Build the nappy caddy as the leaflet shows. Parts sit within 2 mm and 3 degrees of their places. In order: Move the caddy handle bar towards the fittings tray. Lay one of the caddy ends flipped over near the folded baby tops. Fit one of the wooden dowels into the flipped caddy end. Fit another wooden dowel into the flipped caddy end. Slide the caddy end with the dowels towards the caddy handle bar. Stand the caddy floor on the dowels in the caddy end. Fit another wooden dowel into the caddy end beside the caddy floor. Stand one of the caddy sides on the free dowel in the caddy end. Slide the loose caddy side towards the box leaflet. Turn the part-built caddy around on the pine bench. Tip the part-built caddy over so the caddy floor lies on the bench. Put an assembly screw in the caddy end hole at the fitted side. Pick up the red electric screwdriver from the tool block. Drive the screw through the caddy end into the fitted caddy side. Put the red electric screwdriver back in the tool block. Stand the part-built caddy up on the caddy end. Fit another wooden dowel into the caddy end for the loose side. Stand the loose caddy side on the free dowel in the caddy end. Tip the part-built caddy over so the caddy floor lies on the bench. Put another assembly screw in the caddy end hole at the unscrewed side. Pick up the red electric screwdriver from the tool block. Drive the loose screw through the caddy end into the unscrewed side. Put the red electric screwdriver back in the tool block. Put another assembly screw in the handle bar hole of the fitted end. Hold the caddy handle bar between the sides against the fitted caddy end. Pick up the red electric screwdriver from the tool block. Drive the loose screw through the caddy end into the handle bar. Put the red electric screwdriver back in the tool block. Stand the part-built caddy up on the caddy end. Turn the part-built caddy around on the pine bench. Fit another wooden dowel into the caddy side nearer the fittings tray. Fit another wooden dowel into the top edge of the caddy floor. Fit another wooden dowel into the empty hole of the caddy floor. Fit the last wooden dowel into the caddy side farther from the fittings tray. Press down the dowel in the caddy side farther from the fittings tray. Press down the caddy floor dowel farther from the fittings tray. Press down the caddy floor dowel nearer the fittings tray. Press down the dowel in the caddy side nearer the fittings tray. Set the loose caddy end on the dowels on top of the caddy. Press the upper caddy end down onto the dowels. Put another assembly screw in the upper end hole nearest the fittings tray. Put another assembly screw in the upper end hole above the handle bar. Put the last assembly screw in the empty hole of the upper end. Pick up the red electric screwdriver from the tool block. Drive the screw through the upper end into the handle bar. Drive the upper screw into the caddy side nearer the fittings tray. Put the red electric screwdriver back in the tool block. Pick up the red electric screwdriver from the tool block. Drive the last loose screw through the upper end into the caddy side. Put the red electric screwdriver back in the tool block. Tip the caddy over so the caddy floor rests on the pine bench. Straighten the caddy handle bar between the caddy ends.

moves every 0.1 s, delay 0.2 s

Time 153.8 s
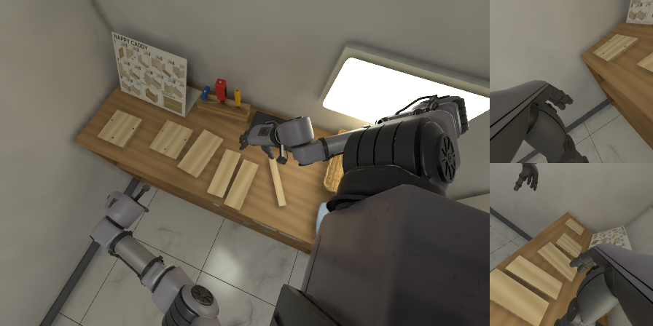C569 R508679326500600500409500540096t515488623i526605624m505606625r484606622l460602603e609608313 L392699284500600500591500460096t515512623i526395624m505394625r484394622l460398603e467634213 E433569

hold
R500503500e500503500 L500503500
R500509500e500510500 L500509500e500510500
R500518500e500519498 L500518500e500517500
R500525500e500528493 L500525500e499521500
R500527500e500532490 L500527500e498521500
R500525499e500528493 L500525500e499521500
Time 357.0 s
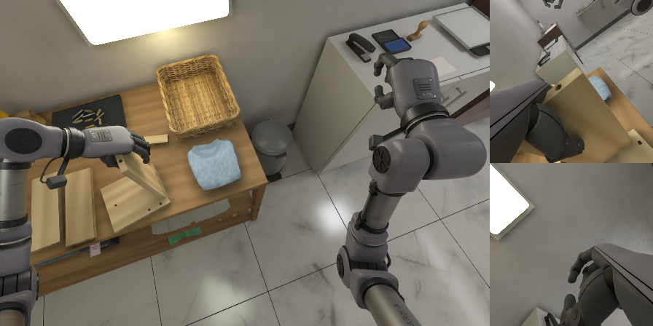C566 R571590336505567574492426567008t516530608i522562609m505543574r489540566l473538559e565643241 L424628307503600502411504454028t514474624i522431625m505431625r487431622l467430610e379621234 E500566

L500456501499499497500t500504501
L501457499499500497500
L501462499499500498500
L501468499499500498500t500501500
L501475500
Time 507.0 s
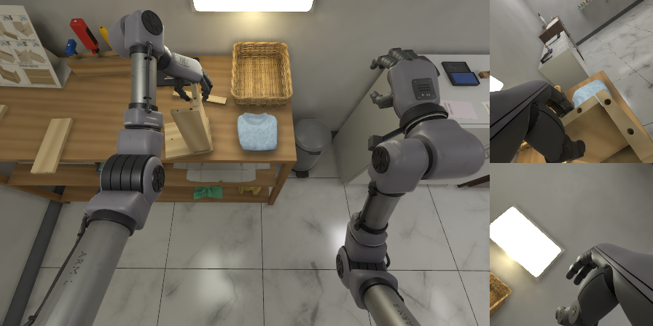C566 R571590336505567574492426567045t515517624i523577626m505577625r486578622l466578610e565643240 L460631362500600500402500483036t515479624i523428625m505427625r487427622l466427609e443599283 E500566

Lt500497500i500504500m500503500r500504500l501503500
Lt500496500i500505500m500505500r500505500l501505500
Lt500496500i500505500r500505500
Lt500496500i499505500m500505500r500505500l501505500
Li500505500m500505500r500505500l501505500
Lt500497500i499505500r500505500l501505500
Lt500497500i499506500m500505500r500505500l501505500
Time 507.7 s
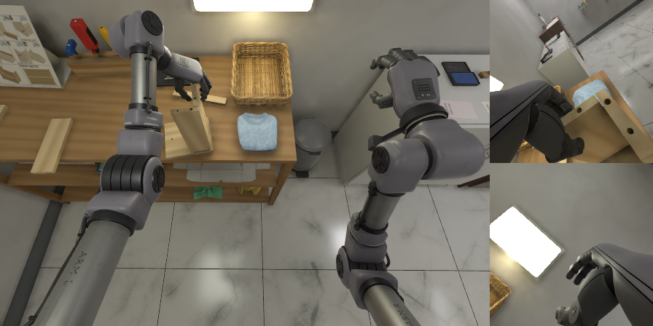C566 R571590336505567574492427567045t515517624i523577626m505577625r486578622l466578610e565643240 L460631362500600500402500483025t515474624i522434626m505433625r487433622l468432609e443599283 E500566

Lt500497500i499506500m500505500r500505500l501505500
Lt500496500i499506499m500505500r500505500l501505500
Lt500496500i500500499m500505500r500506500l501506500
Lt500496500m500505500r501506500l501506500
Lt501500500i500501500m500501500r500501500
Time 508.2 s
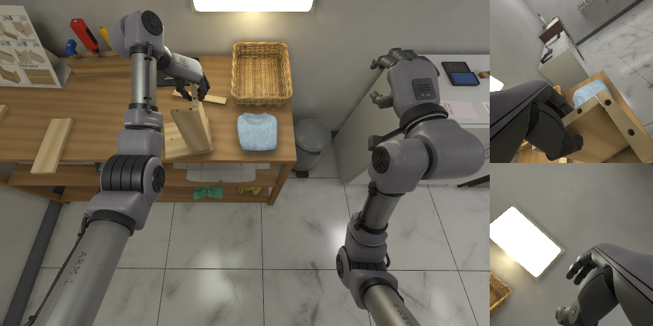C566 R571590336505567574492427567045t515517624i523577626m505577625r486578622l466578610e565643240 L460631362500600500402500483014t515470624i521441626m505440625r488441622l469440609e443599283 E500566

Lt502482494i499511497m500504498r500504498l500502499
Lt505464483i498520492m500508495r501507497l500503499
Lt507454473i498525488m500512493l500504499
Ll500503499
Li498525488m500513494r501507497l500503499
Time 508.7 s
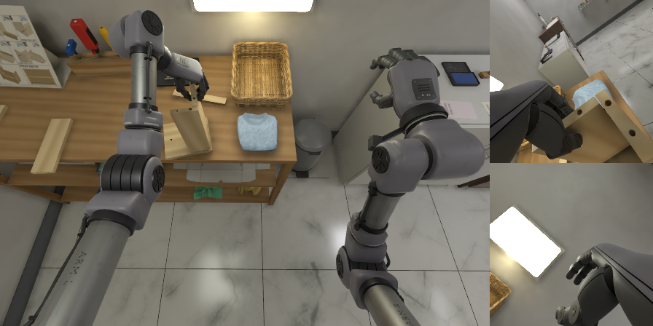C566 R571590336505567574492427567045t515517624i523577626m505577625r486578622l466578610e565643240 L460631362500600500401500483009t515467624i521443625m505443625r488443622l470444609e443599283 E500566

Ll500503499
Lr501507497l499502500
Ll499502500
hold
Ll499503499
L500500502500497500500i498526487l499503499
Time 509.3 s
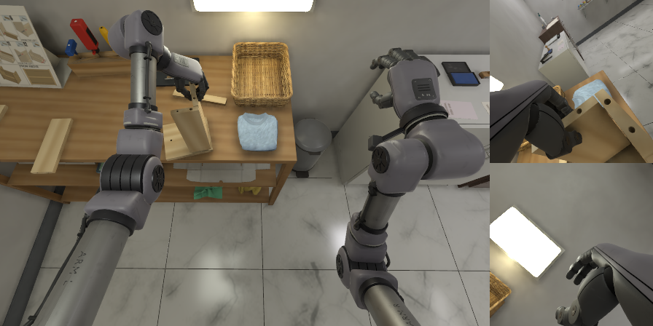C566 R571590336505567574492426567045t515517624i523577626m505577625r486578622l466578610e565643240 L459631362500600500401500483009t515467623i521443625m505443625r488444622l470445609e443599283 E500566

L497500505500492500500l499503499
L494500509500487500500l499502499
L492500512500482500500i498525487l499503499
L489500513500479500500l499503499
L487500513500479500500l499502499
L487500512501479500500l499503499
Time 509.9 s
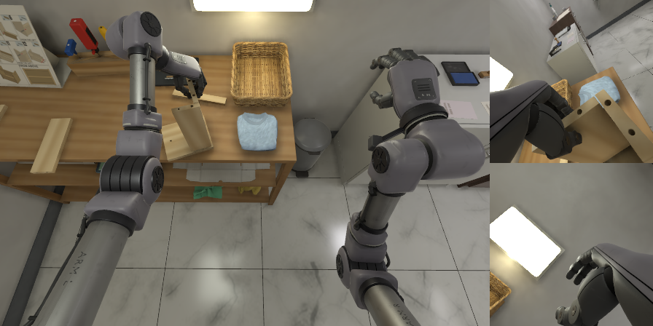C566 R571590336505567574492427567045t515517624i523577626m505577625r486578622l466578610e564643240 L457631366500600500407500464009t514467624i521444625m505443625r488443622l470444609e442601283 E500566

L487500512501479500500l499502499
L486500511500479500500l499502500
L485500510500479500500l499502499
L484500510500479501500l499502499
L485500509500479501500l499503499
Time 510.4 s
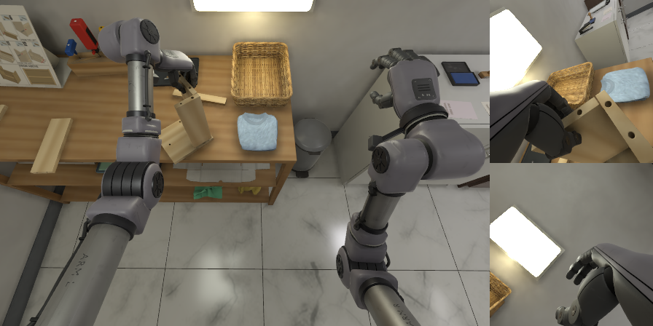C566 R571590336505567574492427567045t515517624i523577626m505577625r486578622l466578610e564643240 L451631372501600500425501434009t514467623i521444625m505443625r488443622l470442609e441604281 E500566

L484500509500479500500l498502500
L484500507500479500500l498502500
L482500506500479500500l498502500
L483500506500480501500r501509496l499503499
L482500505500479501500t509456474l499503499
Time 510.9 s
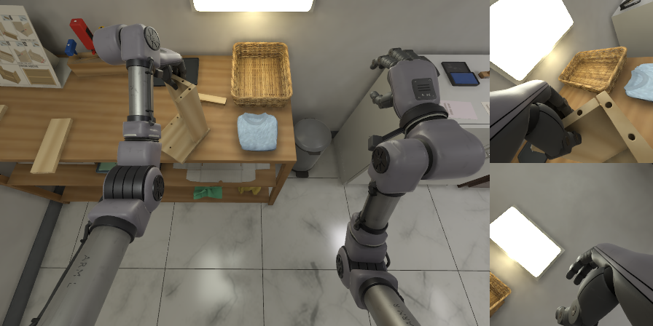C566 R571590336505567574492426567045t515517624i523577626m505577625r486578622l466578610e565643240 L443631376501600500453500412009t514467623i521444625m505443625r488442622l470441609e441606280 E500566

L482500504500479500500l499503499
L482500503500479500500l498502500
L481500502500479500500l498502500
L482500501500479500500l498502500
L482500500500479501500l498503499
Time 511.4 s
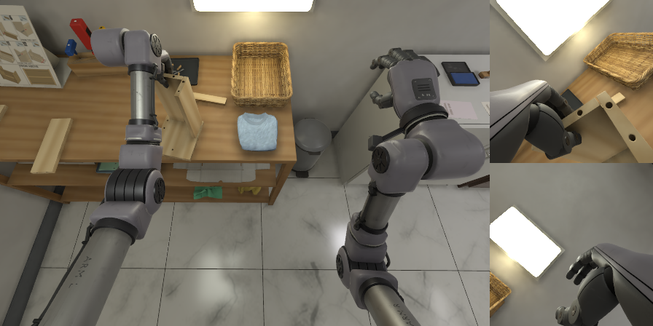C566 R571590336505567574492427567045t515517624i523577626m505577625r486578622l466578610e565643240 L434631379501600500487500401009t514467624i521444625m505443625r488442622l469441609e441607280 E500566

L482500499500479501500l499503499
L482500498500479500500l498503499
L482500497500479500500i498524488l498502500
L482500496500479500500m500513493l498502500
L483500496500480500500t509456474l498502500
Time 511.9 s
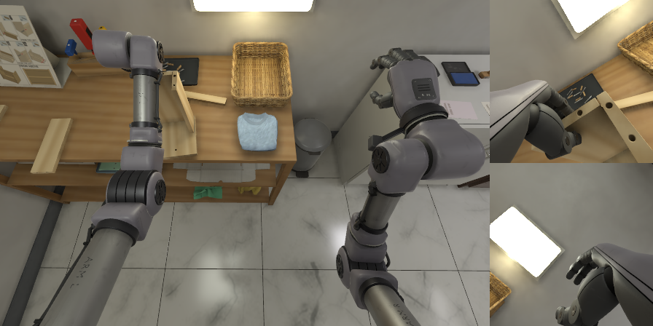C566 R571590336505567574492426567045t515517624i523577626m505577625r486578622l466578610e565643240 L425631379501600500523500403009t514467624i521444625m505443625r488442622l469441609e441608279 E500566

L483500495499479500500l498503499
L484500494499479500500l498503499
L484500493500479500500t510456474l498503499
L485500492500480501500l498501500
L485500491499480501500l498501500
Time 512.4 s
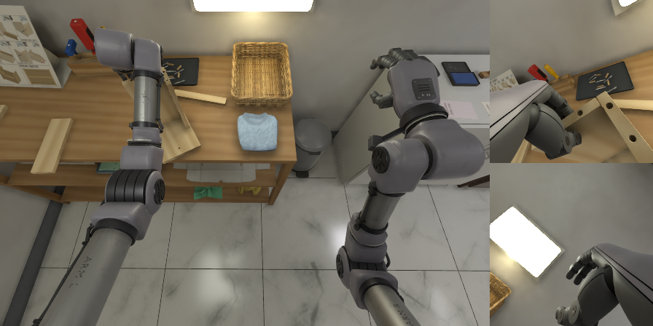C566 R571590336505567574492426567045t515517624i523577626m505577625r486578622l466578610e565643240 L416631376501600500556500417009t514467624i521444625m505443625r488442622l470441609e440608279 E500566

L486500491499479500500l498501500
L487500490500479500500l498502500
L488500490500479500500l498502500
L488501489500479500500l498502500
L488500489499479500500l498502500
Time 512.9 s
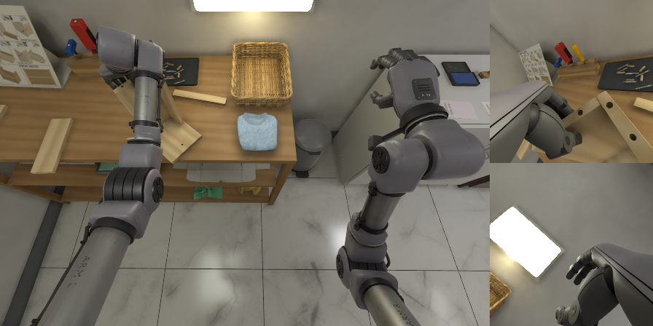C566 R571590336505567574492426567045t515517624i523577626m505577625r486578622l466578610e565643240 L409631372500600501581500441009t515467624i521444625m505443625r488442622l469441609e440606280 E500566

L489500488499479500500l498502500
L491501487500479500500l498503499
L492501487500480500500l498503499
L492500487499479500500l498503499
L493500487499479500500l498501500
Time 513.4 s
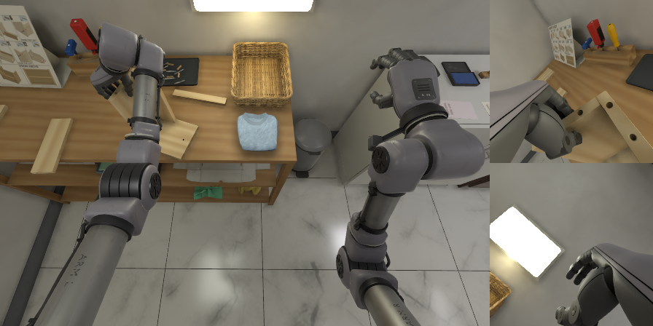C566 R571590336505567574492426567045t515517624i523577626m505577625r486578622l466578610e565643240 L403631367500600501596500473009t515467624i521444625m505443625r488442622l470442609e439604281 E500566

L494500487500479500500i498525487l498501500
L495500487500480500500l498501500
L496501491499486500500l498501500
L498501500499499500500l498501500
L499500506499508500500l498501500
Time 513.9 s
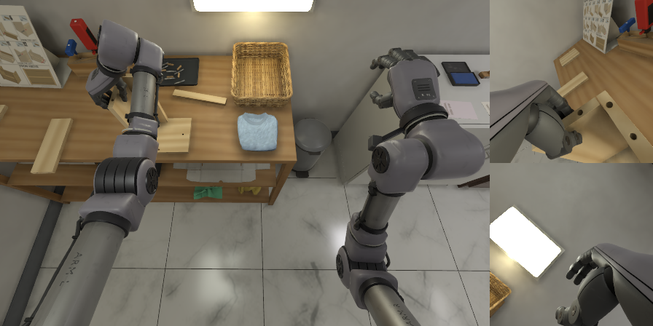C566 R571590336505567574492426567045t515517624i523577626m505577625r486578622l466578610e565643240 L400631360500600501600500508009t515467624i521444625m505443625r488443622l470442609e438599283 E500566

L499501507500510500500
L499501505500507500500
hold
hold
L500500500500500500500
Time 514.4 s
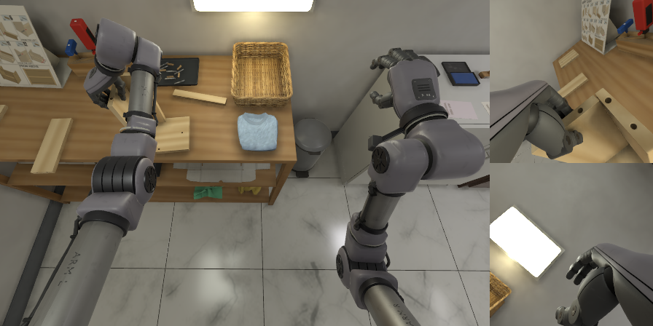C566 R571590336505567574492427567045t515517624i523577626m505577625r486578622l466578610e565643240 L399630362500600500600500499008t516467624i521443625m505444624r489445621l470442609e438600283 E500566

hold
hold
Lt506456474r500505498l500501500
L500500500
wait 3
Lt506457476i498525487m500511494l500501500
